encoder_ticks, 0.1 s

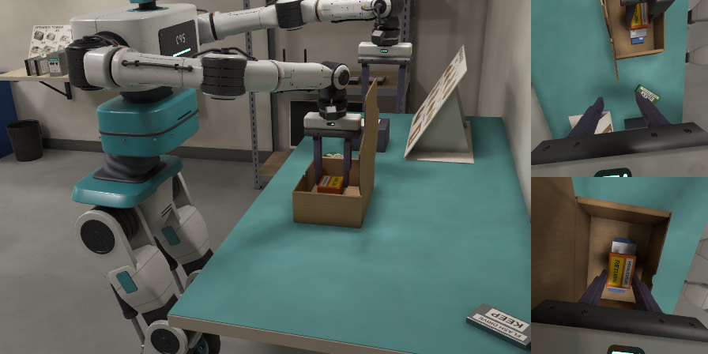R joints 88 7 -99 67 -88 80 -30, 525 -14 855, 0 0 -100, -100 0 0, 55. L joints 98 16 -94 44 -83 96 -62, 618 188 988, -3 0 -100, -100 -1 3, 75. Torso joints 355. Base. Camera 759 -1251 1379, -29 88 -38, 95 29 -5
3046,2128,918,2808,1046,2962,1704,55,3163,2234,982,2548,1105,3138,1343,75,355,0,0,2048

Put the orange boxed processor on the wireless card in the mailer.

3034,2127,911,2805,1037,2949,1703,51,3163,2234,982,2548,1105,3138,1343,75,355,0,0,2048
